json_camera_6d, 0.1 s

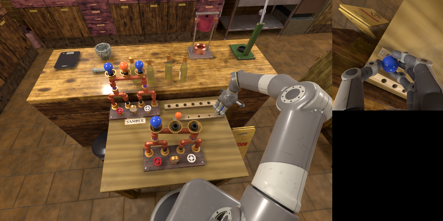R 382 -7 1020, 0 57 82, -81 48 -33, 41, tips 0 -26 174, 30 19 175, 0 38 179, -30 17 175. Base. Head 32 55. Camera 922, 0 -57 -82
{"arm": {"position": [0.382, -0.007, 1.020], "rotation": [0.587, 0.664, -0.463, -0.809, 0.485, -0.331], "gripper": 0.041, "thumb": [0.000, -0.026, 0.174], "index": [0.030, 0.019, 0.175], "middle": [0.000, 0.038, 0.179], "ring": [-0.030, 0.017, 0.175]}, "base": [0.000, 0.000, 0.000], "head": [0.563, 0.965]}

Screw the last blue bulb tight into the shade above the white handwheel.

{"arm": {"position": [0.380, -0.028, 0.986], "rotation": [0.627, 0.640, -0.445, -0.779, 0.518, -0.353], "gripper": 0.026, "thumb": [0.000, -0.014, 0.170], "index": [0.030, 0.019, 0.175], "middle": [0.000, 0.018, 0.175], "ring": [-0.030, 0.020, 0.176]}, "base": [0.000, 0.000, 0.000], "head": [0.561, 0.965]}
